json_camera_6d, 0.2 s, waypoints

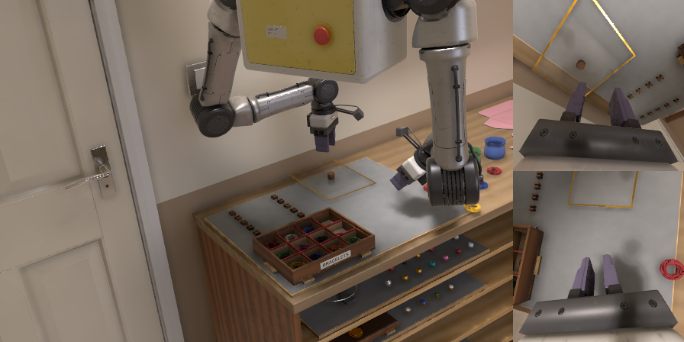R 390 27 1640, -44 52 73, 68 -34 65, 18. L 203 -79 1777, 11 90 43, -45 43 -79, 40. Base. Camera 864, -11 -90 -43
{"right": {"position": [0.390, 0.027, 1.640], "rotation": [-0.584, -0.784, 0.208, 0.683, -0.337, 0.647], "gripper": 0.018}, "left": {"position": [0.203, -0.079, 1.777], "rotation": [0.888, 0.109, -0.447, -0.448, 0.427, -0.786], "gripper": 0.040}, "base": [0.000, 0.000, 0.000]}

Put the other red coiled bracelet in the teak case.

{"right": {"position": [0.432, 0.016, 1.674], "rotation": [-0.560, -0.798, 0.224, 0.731, -0.348, 0.587], "gripper": 0.018}, "left": {"position": [0.203, -0.079, 1.777], "rotation": [0.888, 0.109, -0.447, -0.448, 0.427, -0.786], "gripper": 0.040}, "base": [0.000, 0.000, 0.000]}
